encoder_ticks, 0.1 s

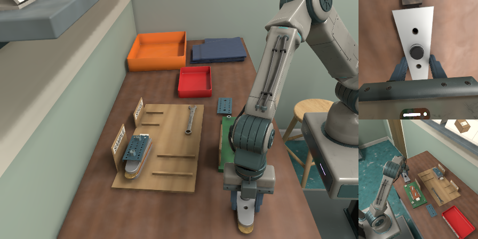R joints -13 37 40 100 -29 54 161, 440 350 20, 0 0 -100, -100 9 0, 45. Torso joints 383. Base. Camera 525 822 617, 11 -81 -58, -99 -8 -7
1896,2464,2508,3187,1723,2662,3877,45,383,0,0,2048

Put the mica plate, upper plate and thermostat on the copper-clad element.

1913,2448,2535,3175,1730,2695,3872,39,383,0,0,2048
